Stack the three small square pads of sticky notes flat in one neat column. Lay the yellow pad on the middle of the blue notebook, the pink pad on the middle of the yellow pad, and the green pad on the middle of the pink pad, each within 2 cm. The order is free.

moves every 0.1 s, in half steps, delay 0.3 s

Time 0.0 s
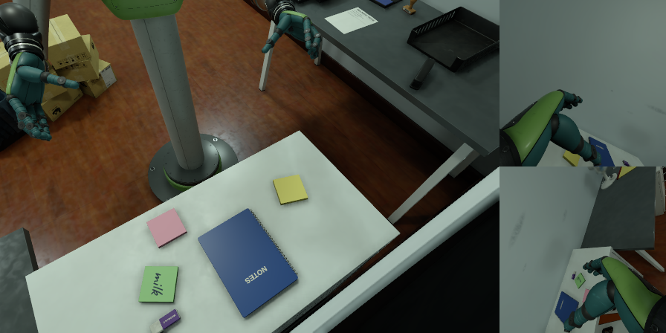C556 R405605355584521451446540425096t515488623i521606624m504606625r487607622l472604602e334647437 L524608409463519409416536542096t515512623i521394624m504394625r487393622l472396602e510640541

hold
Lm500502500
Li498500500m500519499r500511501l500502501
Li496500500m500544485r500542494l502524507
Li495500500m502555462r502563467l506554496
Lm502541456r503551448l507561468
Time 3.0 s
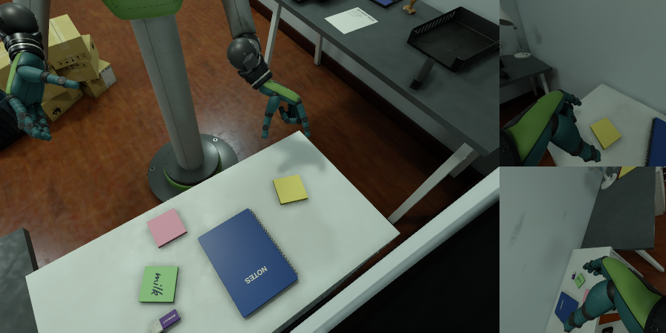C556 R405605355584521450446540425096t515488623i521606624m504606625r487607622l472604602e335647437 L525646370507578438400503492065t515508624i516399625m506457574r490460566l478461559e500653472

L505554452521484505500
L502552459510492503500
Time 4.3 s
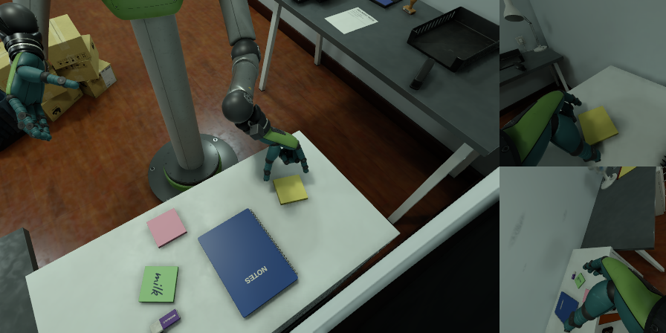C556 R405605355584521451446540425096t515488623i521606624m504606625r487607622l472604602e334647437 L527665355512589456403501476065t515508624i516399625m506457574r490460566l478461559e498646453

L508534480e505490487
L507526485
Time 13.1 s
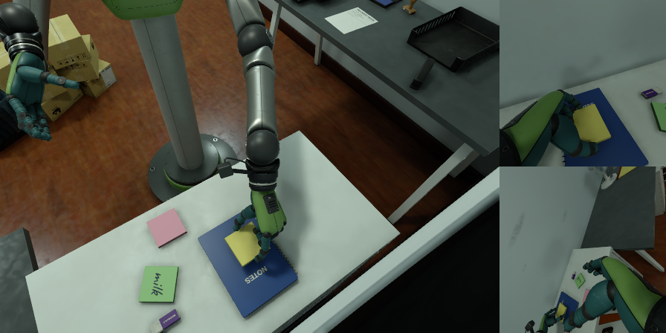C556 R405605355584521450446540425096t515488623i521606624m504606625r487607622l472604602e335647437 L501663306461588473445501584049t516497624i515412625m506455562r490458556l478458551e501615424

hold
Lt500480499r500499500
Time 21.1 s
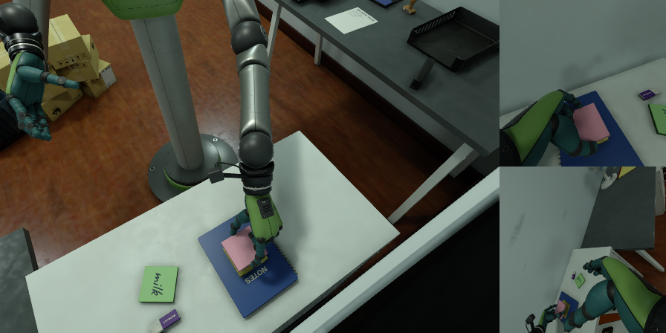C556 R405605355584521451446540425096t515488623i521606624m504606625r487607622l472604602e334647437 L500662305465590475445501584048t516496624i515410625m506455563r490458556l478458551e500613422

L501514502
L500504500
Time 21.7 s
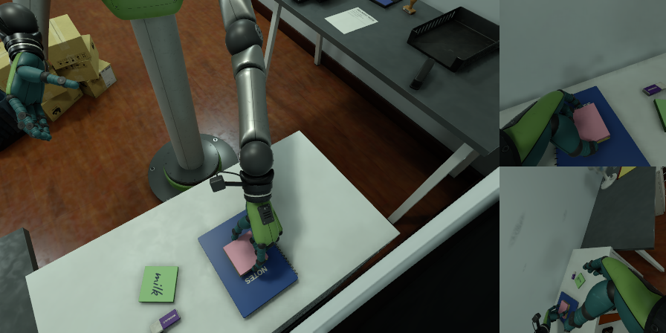C556 R405605355584521451446540425096t515488623i521606624m504606625r487607622l472604602e334647437 L501667304465591476444501583048t516496624i515410625m506455563r490458556l478458551e497611420

Lt500501500i500499500
L500504500t500501500
Lt500502500i501499500
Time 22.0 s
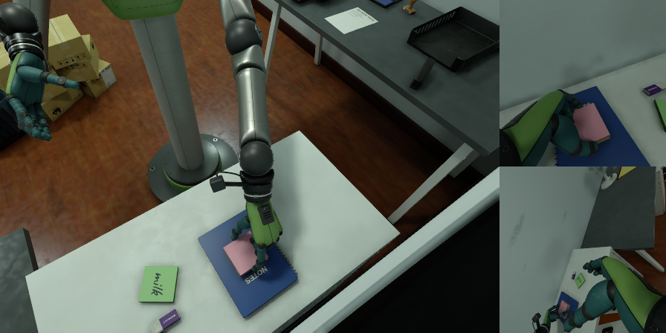C556 R405605355584521451446540425096t515488623i521606624m504606625r487607622l472604602e334647437 L501667304465591476444501583048t517496624i515410625m506455563r490458556l478458551e497611420

Lt499502500i500498500
Lt499506500i500495500m500500502r500501501l500501501
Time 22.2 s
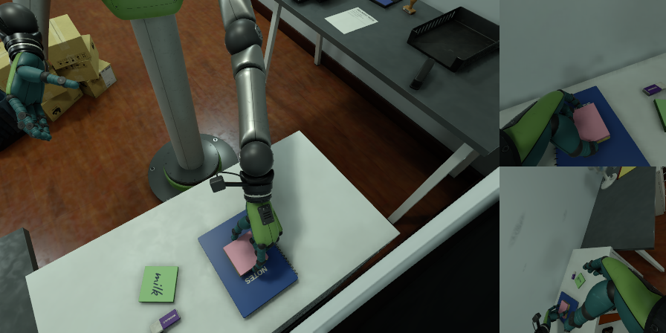C556 R405605355584521451446540425096t515488623i521606624m504606625r487607622l472604602e334647437 L501668304465591476444501583050t517497624i515408625m506455563r490458556l478458551e497611420

Lt499510500i499490500m500501505r501503503
Lt500512499i500489499m500502507r500502506l501502505
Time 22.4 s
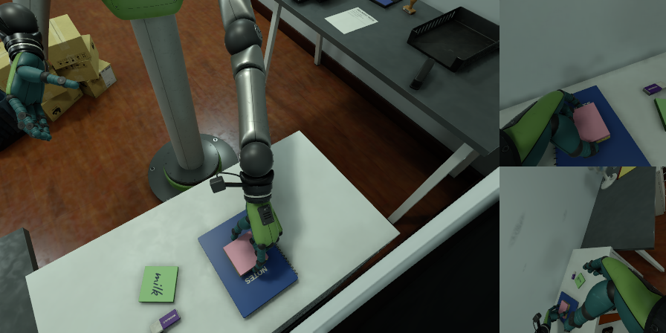C556 R405605355584521451446540425096t515488623i521606624m504606625r487607622l472604602e334647437 L501668304466591476444501583052t516498624i516407625m506455563r490458556l478458551e497611420

L500492500t500501500i500499500m500501507l501501504
L497474500t500499500i500502500m500500506l501501506
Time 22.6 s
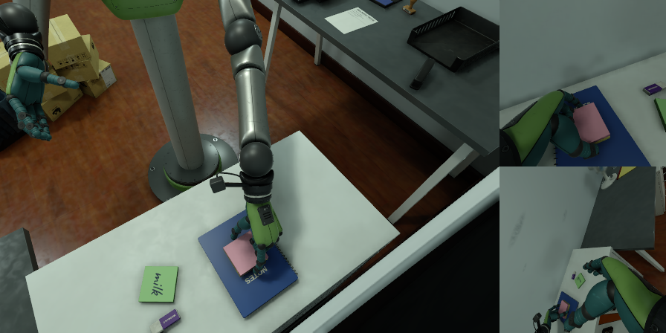C556 R405605355584521451446540425096t515488623i521606624m504606625r487607622l472604602e334647437 L501668304466591476444501583060t515504625i515402625m506455565r490459557l478459551e497611420

L484462502500502500500r500500502
L455456505500506500500i500499500m500500502r500500502l500501504e514514512
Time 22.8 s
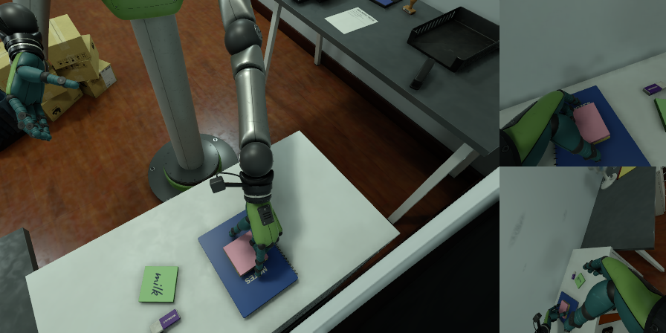C556 R405605355584521451446540425096t515488623i521606624m504606625r487607622l472604602e334647437 L501667304466591476444501583067t516509624i515397625m506457570r490460561l478460555e497611420

L425464509502510499500m500500501r500500502l500500502
L407482510503514498500r500500502
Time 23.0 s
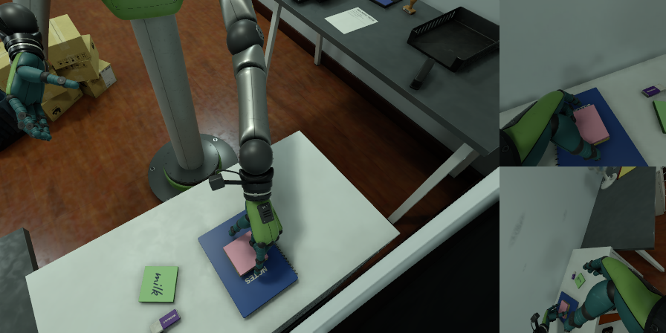C556 R406605355584521451447540425096t515488623i521606624m504606625r487607622l472604602e334647437 L499663304465591476445501583064t515507624i515400625m506456573r490460562l479460558e498612421

L397494510504518499500r500500502
L397500510504518499500
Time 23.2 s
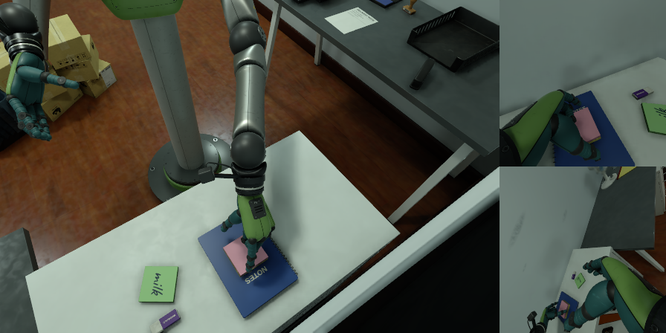C556 R406605355584521451447540425096t515488623i521606624m504606625r487607622l472604602e334647437 L492659305465591477448501585064t515507624i515398625m506457574r490460564l478461559e499614423

L395506511503518498500
L397508510503518498500
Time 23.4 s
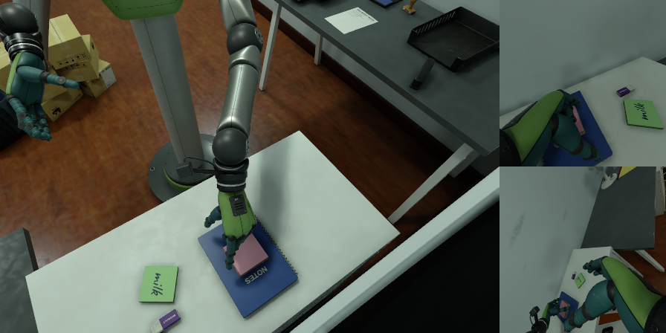C556 R405605355584521451446540425096t515488623i521606624m504606625r487607622l472604602e334647437 L480658306465592481453500588064t515507624i515399625m506456574r490460565l478461560e496615422

L409510511503514498500e473492490
L425512509502508499500e487486489
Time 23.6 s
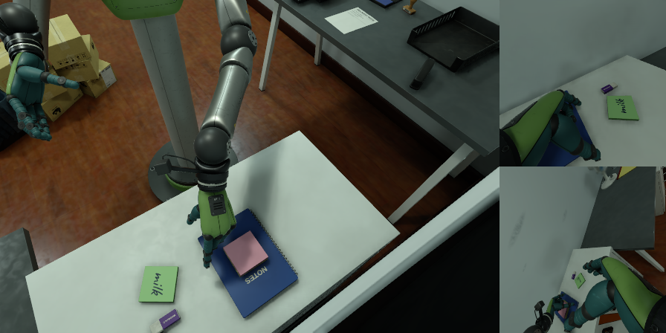C556 R406605355584521451446540425096t515488623i521606624m504606625r487607622l472604602e335647437 L469659307464592485460500591064t515507624i515399625m506456574r490460566l478461560e491616422

L449512507500504500500e493488493
L471510504e494492495
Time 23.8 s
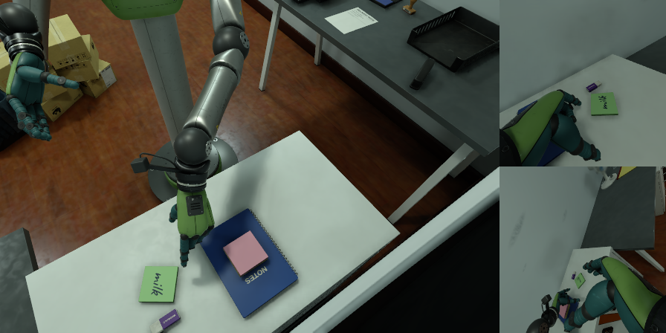C556 R405605355584521451446540425096t515488623i521606624m504606625r487607622l472604602e335647437 L458660308464593488465499594064t515507624i515399625m506456574r490460566l478461560e487615421

L487506502e498494497
L496504501
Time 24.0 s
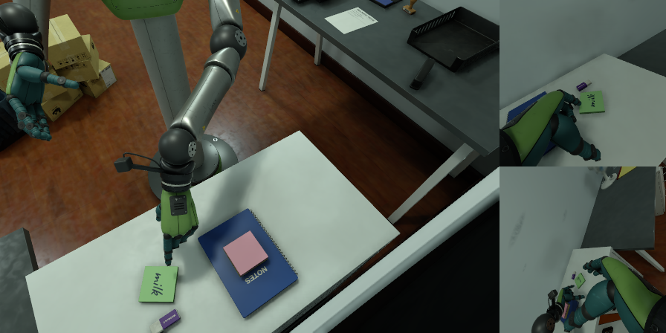C556 R405605355584521451446540425096t515488623i521606624m504606625r487607622l472604602e335647437 L452662309465593488466499594064t515507624i515399625m506456574r490460566l478461560e487614420

hold
L500500500
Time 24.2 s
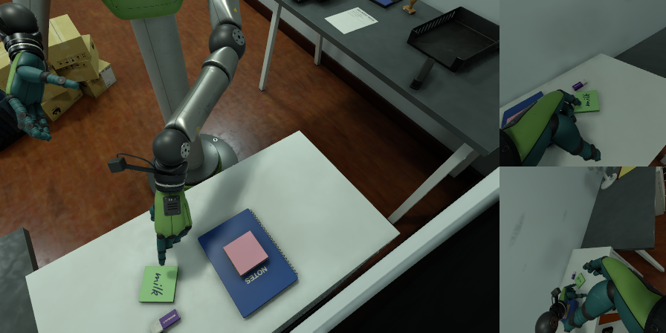C556 R405605355584521451446540425096t515488623i521606624m504606625r487607622l472604602e334647437 L451662309464593488466499594064t515507624i515399625m506456574r490460566l478461560e486613419

hold
Lt498508497i504494498
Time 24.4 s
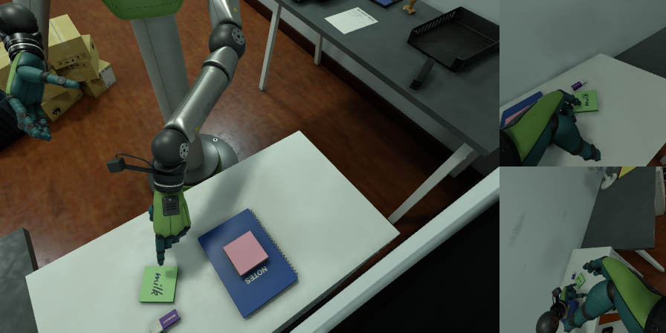C556 R405605355584521451446540425096t515488623i521606624m504606625r487607622l472604602e334647437 L450662309464593488466499594064t515507624i515399625m506456574r490460566l478461560e486613419

Lt498514495
Li504493498
Lt499510496i504493497
Lt499509496i503493497
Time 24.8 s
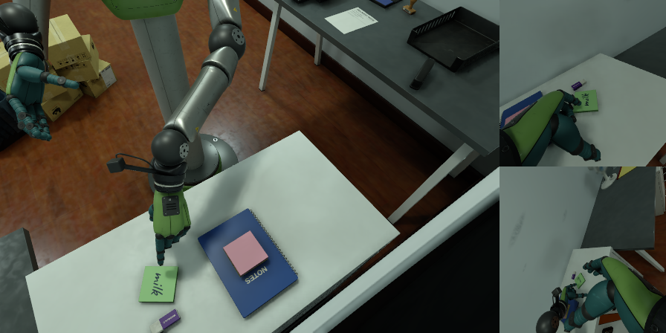C556 R405605355584521451446540425096t515488623i521606624m504606625r487607622l472604602e334647437 L450662309464593488466499594070t514511623i517396624m506456574r490460566l478461560e486613419

Lt499508496i502497499
Lt499507496
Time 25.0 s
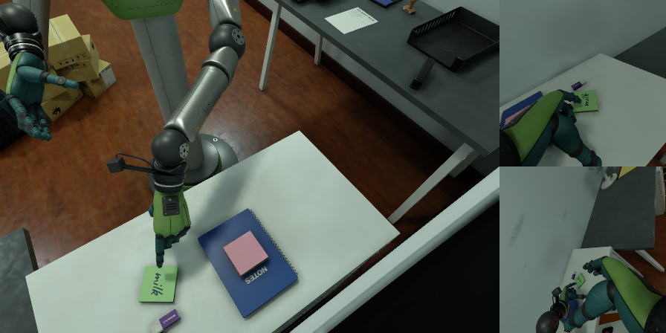C556 R405605355584521451446540425096t515488623i521606624m504606625r487607622l472604602e334647437 L450662309464593488466499594081t514520620i519391623m506456574r490460566l478461560e486613419

Lt500506496i501497498
Lt500506496i501497498
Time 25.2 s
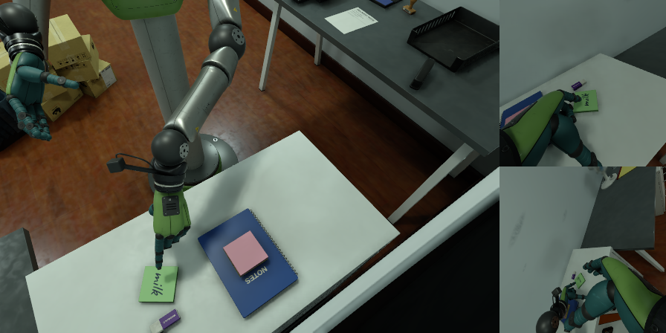C556 R405605355584521451446540425096t515488623i521606624m504606625r487607622l472604602e334647437 L450662309464593488466499594086t513524618i522390622m506456574r490460566l478461560e486613419

Li501495497
Li500496498
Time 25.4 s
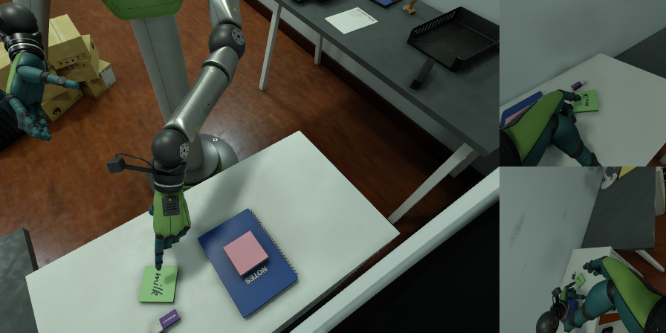C556 R405605355584521451446540425096t515488623i521606624m504606625r487607622l472604602e334647437 L450662309464593488466499594090t513527617i522387621m506456574r490460566l478461560e486613419

hold
hold
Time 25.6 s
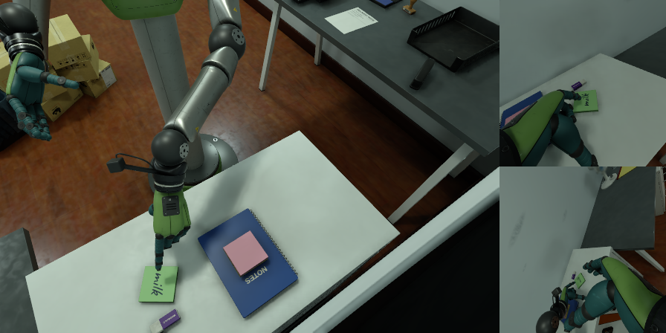C556 R405605355584521451446540425096t515488623i521606624m504606625r487607622l472604602e334647437 L450662309464593488466499594094t513530614i523386620m506456574r490460566l478461560e486613419

L494516499
L490530497503500500500e484488492
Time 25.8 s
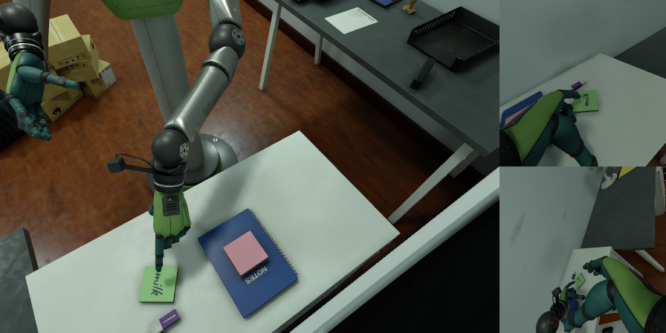C556 R405605355584521451446540425096t515488623i521606624m504606625r487607622l472604602e334647437 L450662309464593488466499594096t513531613i523383619m506456574r490460566l478461560e486613419

L489540498e480482490
L492542499503500500500e476484490
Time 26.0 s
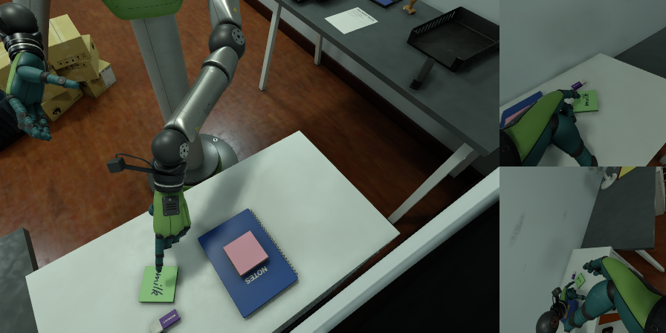C556 R406605355584521451446540425096t515488623i521606624m504606625r487607622l472604602e334647437 L450664309464593488466499594096t513531613i523383619m506456574r490460566l478461560e485614419

L496536501e477490495
L497524500e482494496
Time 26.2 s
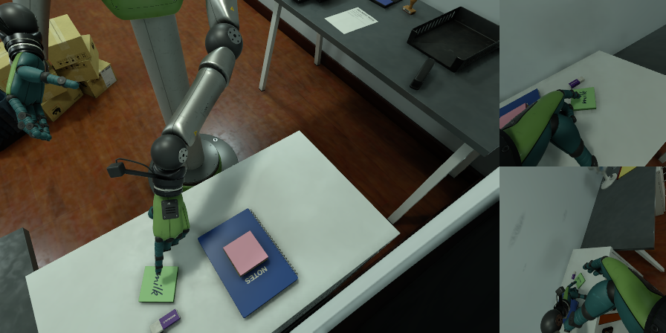C556 R405605355584521451446540425096t515488623i521606624m504606625r487607622l472604602e334647437 L449668309464593490466498594096t513531613i523383619m506456574r490460566l478461560e483611418

L502512499
hold
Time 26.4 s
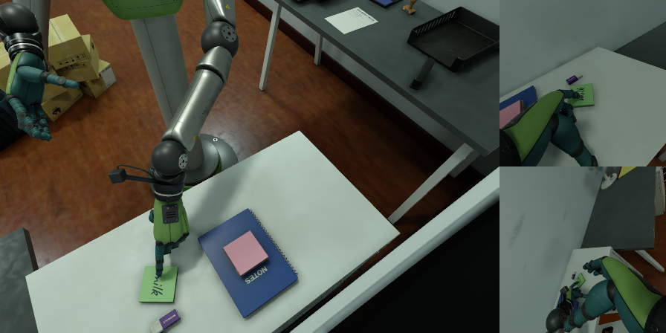C556 R405605355584521451446540425096t515488623i521606624m504606625r487607622l472604602e335647437 L448672309464593490466496594096t513531613i523383619m506456574r490460566l478461560e481610417

Li499503501
Li498503502
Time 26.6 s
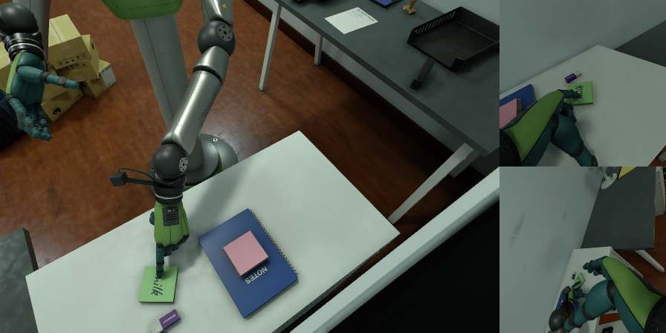C556 R405605355584521451446540425096t515488623i521606624m504606625r487607622l472604602e335647437 L448673309464593490466497594096t513531613i523382618m506456574r490460566l478461560e480610417

L500504503
L500506510i497503502
L501508519i497498499
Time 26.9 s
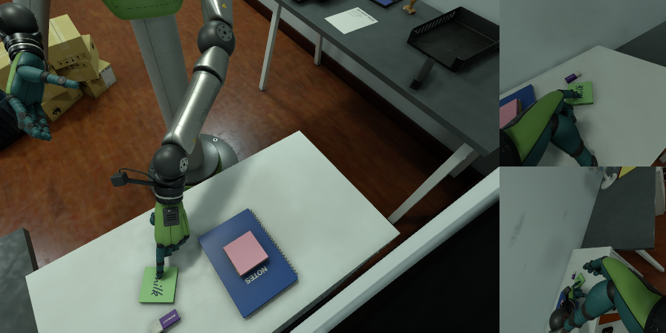C556 R405605355584521451446540425096t515488623i521606624m504606625r487607622l472604602e334647437 L448673308464593489466498594096t513531613i523383619m506456574r490460566l478461560e480610417

L505506534506500501500i498497498e555516515
L506506550507500503500i498497498e574520521
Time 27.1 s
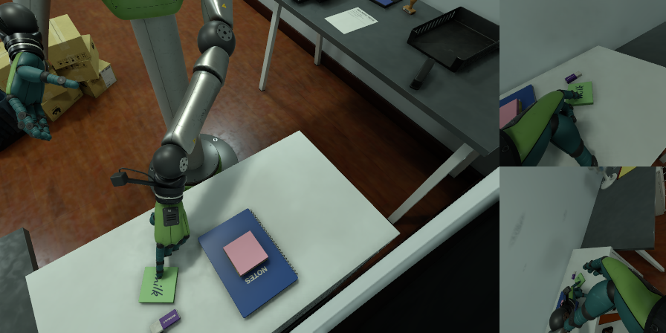C556 R405605355584521451446540425096t515488623i521606624m504606625r487607622l472604602e334647437 L448673309464593489466498594096t513531613i522383619m506456574r490460566l478461560e481611418

L508504566507500503500i499497498e581526530
L507504571507500503500i500497498
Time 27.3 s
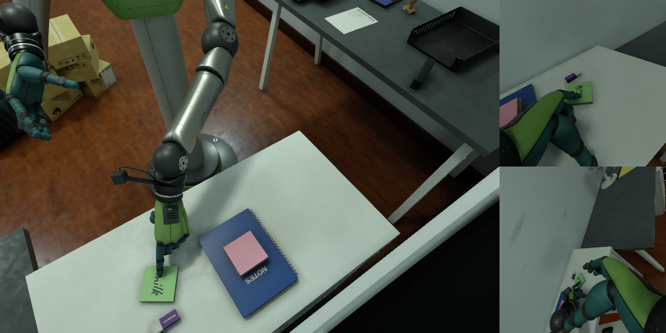C556 R405605355584521451447540425096t515488623i521606624m504606625r487607622l472604602e334647437 L448673311464593489466498594096t513531613i522380618m506456574r490460566l478461560e486613419

L508502573507500503500i501497498
L508502573507500503500i501497498
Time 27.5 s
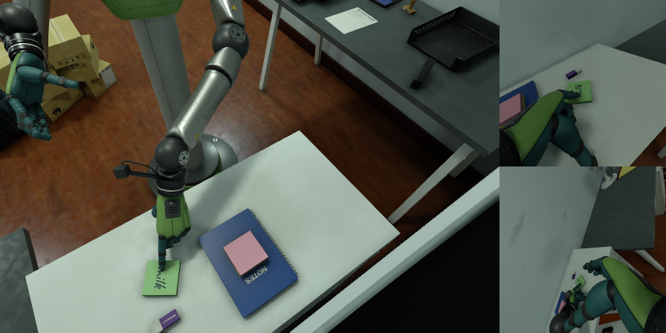C556 R405605355584521451447540425096t515488623i521606624m504606625r487607622l472604602e334647437 L449673316463593491466496594096t513531613i522378617m506456574r490460566l478461560e495616422

L506500567507500503500
L506500557506500501500i500499499
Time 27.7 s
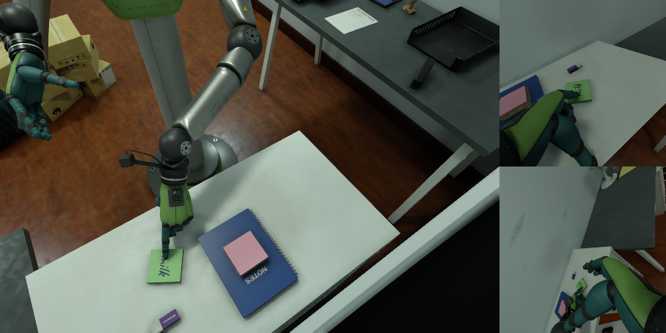C556 R405605355584521451447540425096t515488623i521606624m504606625r487607622l472604602e334647437 L449673324463592492466495594096t513531613i523377615m506456574r490460566l478461560e502619427

L504500539i499501501
L503498525503500500500
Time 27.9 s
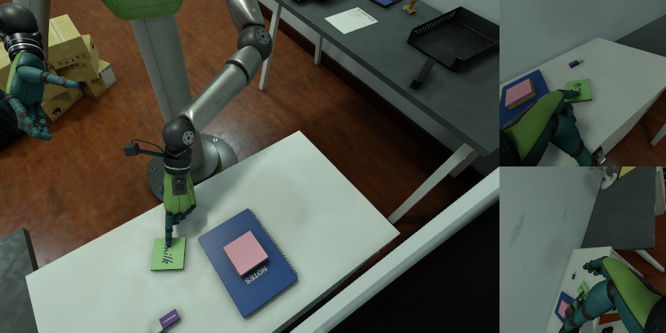C556 R405605355584521451447540425096t515488623i521606624m504606625r487607622l472604602e334647437 L450673332462592493466493594096t513531613i524375614m506456574r490460566l478461560e508621431

L501486512
L500474503
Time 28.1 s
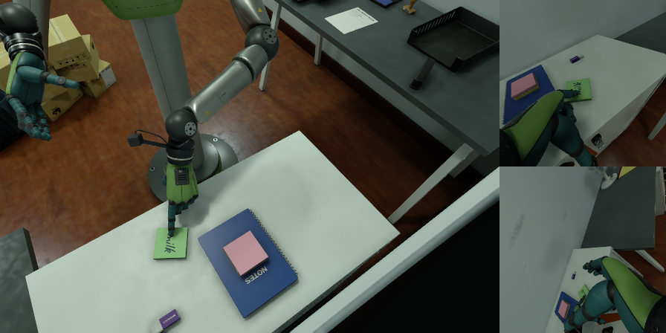C556 R405605355584521451447540425096t515488623i521606624m504606625r487607622l472604602e334647437 L451673337462592494466492594096t513531613i524375614m506456574r490460566l478461560e511622433

L500472500
L502478499
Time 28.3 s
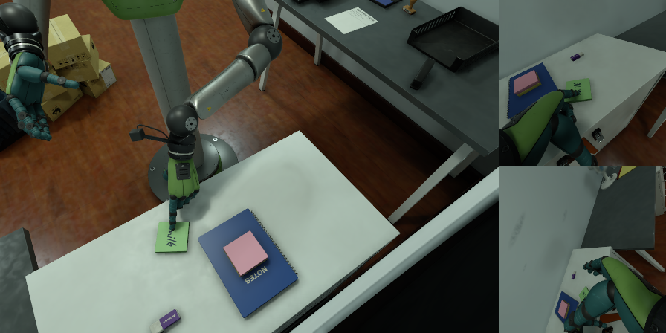C556 R405605355584521451447540425096t515488623i521606624m504606625r487607622l472604602e334647437 L451673339462592495466491594096t513531613i524375615m506456574r490460566l478461560e512622434

L502488499
hold
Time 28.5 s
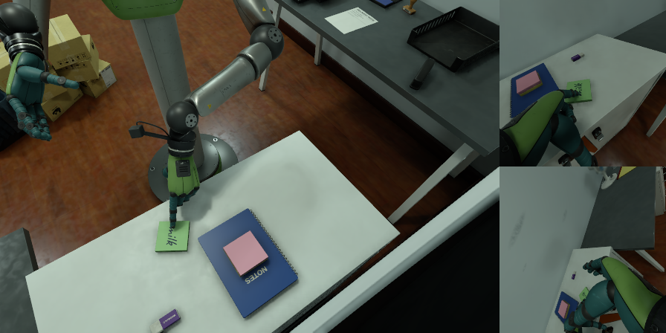C556 R405605355584521451446540425096t515488623i521606624m504606625r487607622l472604602e334647437 L451669339462592495466491594096t513531613i523376615m506456574r490460566l478461560e513621433

hold
L505500487500504500500t502479511i493515508
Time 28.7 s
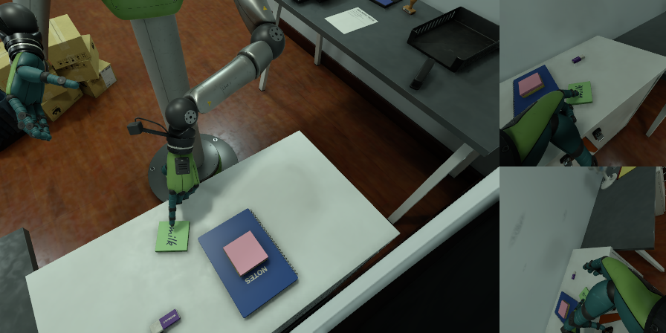C556 R406605355584521451446540425096t515488623i521606624m504606625r487607622l472604602e334647437 L451667339462592495466491594096t513531613i523376615m506456574r490460566l478461560e513621433

L511500470498508501500i492521509
L516498454496516501500t502478509i494523509m500500499r500500499l501500499
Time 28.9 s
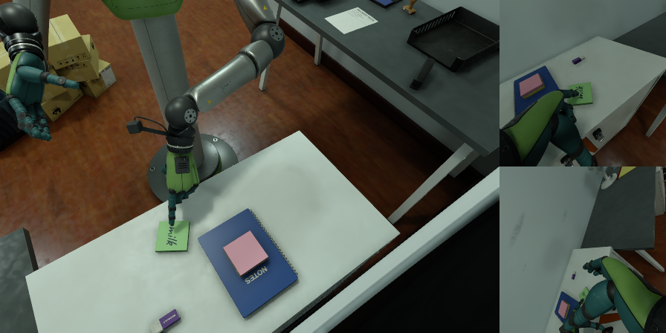C556 R405605355584521451446540425096t515488623i521606624m504606625r487607622l472604602e334647437 L451667339462592495466491594096t513531613i523376615m506456574r490460566l478461560e513621433

L520498442491526501500t501492503i498510503m500500501r500500501l501500500
L522498435488530501500
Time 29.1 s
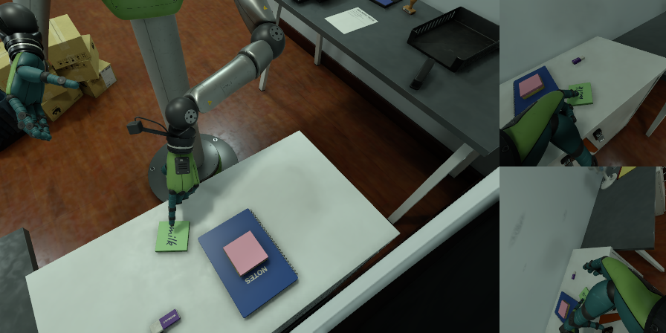C556 R405605355584521451446540425096t515488623i521606624m504606625r487607622l472604602e334647437 L452667337462592496468491594086t514521619i519384619m506456574r490460566l478461560e512620432

L523500436488528501500m500500501r500500501
L519498444490522500500
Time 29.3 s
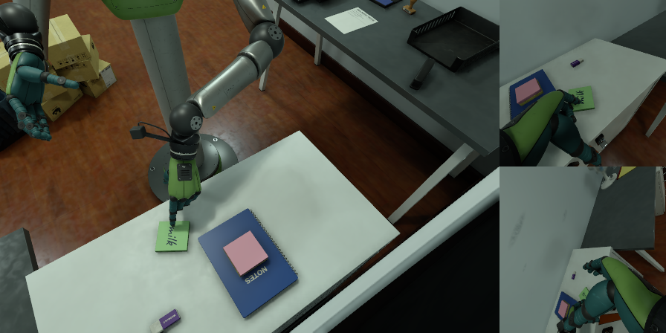C556 R405605355584521451446540425096t515488623i521606624m504606625r487607622l472604602e335647437 L454667332461592497475493597065t515509624i515402626m506456574r490460565l479461559e511617429

L517498456492516499500
L512500472
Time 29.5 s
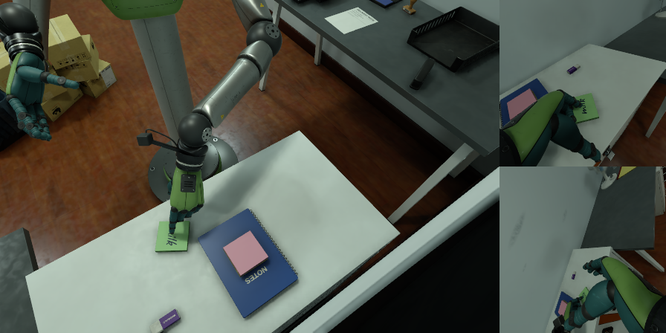C556 R406605355584521451446540425096t515488623i521606624m504606625r487607622l472604602e335647437 L456667325460592498487497599063t515508624i515404626m506457575r490460566l479461560e508615426

L506500484497504500500
L501500494500502500500
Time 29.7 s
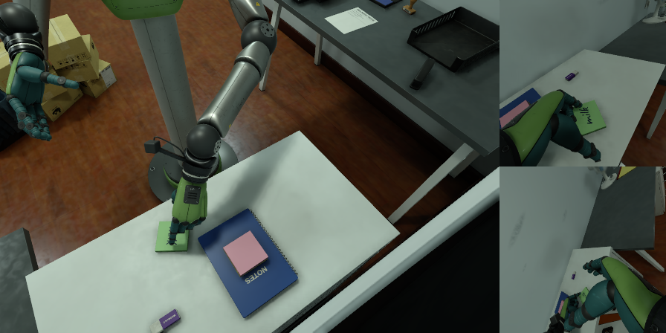C556 R405605355584521451446540425096t515488623i521606624m504606625r487607622l472604602e335647437 L458666319460592498494500600063t515508624i515404626m506456575r490460566l479461560e504613424

L502502499
hold
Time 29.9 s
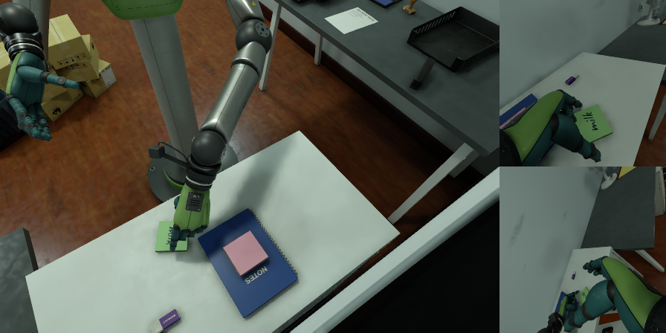C556 R406605355584521451446540425096t515488623i521606624m504606625r487607622l472604602e335647437 L459666316460592498497501600063t515508624i515404626m506456575r490460566l479461560e502612423

hold
L493516500500498500500
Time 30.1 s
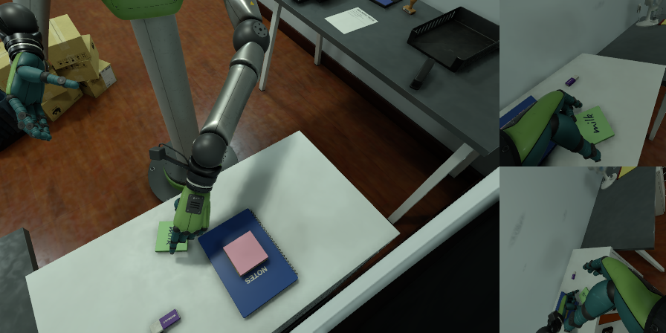C556 R405605355584521451446540425096t515488623i521606624m504606625r487607622l472604602e334647437 L459666316460592498497501600063t515508624i515404626m506457575r490460566l479461560e501612422

L488532501
L486534501
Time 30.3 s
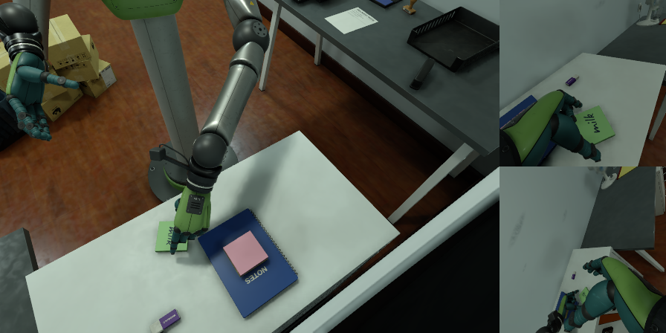C556 R405605355584521451446540425096t515488623i521606624m504606625r487607622l472604602e334647437 L459667316460592498497501600063t515508624i515404626m506457575r490460566l479461560e501612422

L490526500
L493514500
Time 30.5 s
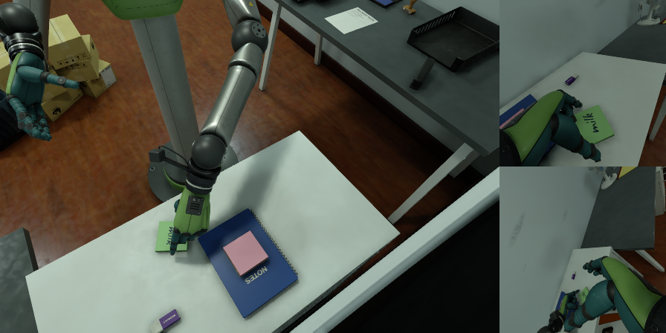C556 R405605355584521451446540425096t515488623i521606624m504606625r487607622l472604602e334647437 L458670316460592498496501600063t515508624i515404626m506456575r490460566l479461560e499613422

hold
L500502500i500494498
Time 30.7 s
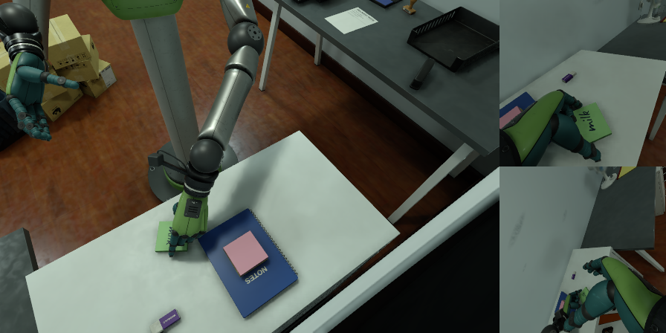C556 R405605355584521451446540425096t515488623i521606624m504606625r487607622l472604602e334647437 L457673316460592498496501600063t515508624i515404626m506457575r490460566l479461560e497614422

hold
Lt500497500i500496499
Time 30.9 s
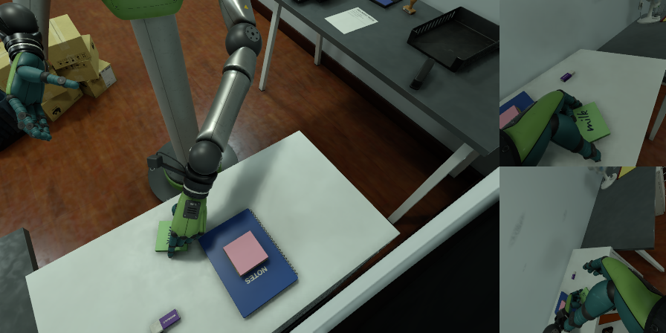C556 R405605355584521451446540425096t515488623i521606624m504606625r487607622l472604602e334647437 L457673316460592498496501600063t515508624i515403626m506457575r490460566l479461560e497614422

L498502501t500492500i500503499
L497500502t500488500i500508499
Lt499487500i500509499
Lt499488500i500510500
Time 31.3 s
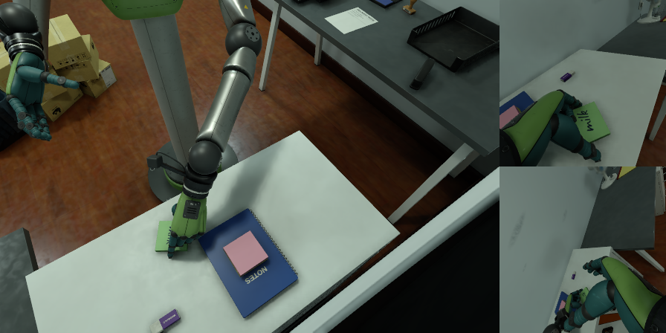C556 R405605355584521451446540425096t515488623i521606624m504606625r487607622l472604602e334647437 L457673316460592498496501600064t516508624i515402626m506456575r490460566l479461560e497614422

Lm500500499r500500499
Lt499486501i500513501m500500497r500500497l500500497
